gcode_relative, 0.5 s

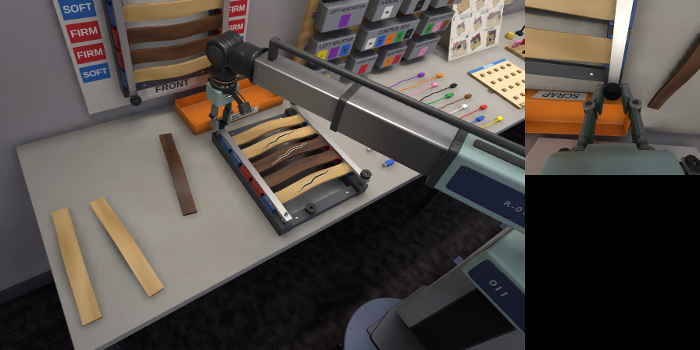R 356 -779 845, 0 0 -100, 99 17 0, 28. Base. Camera 726 -148 1517, -43 -47 -77, -84 53 14

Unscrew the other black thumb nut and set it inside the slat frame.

G91 G1 X0.0 Y0.0 Z0.0 A0.1 B0.0 C-37.5 S42.8
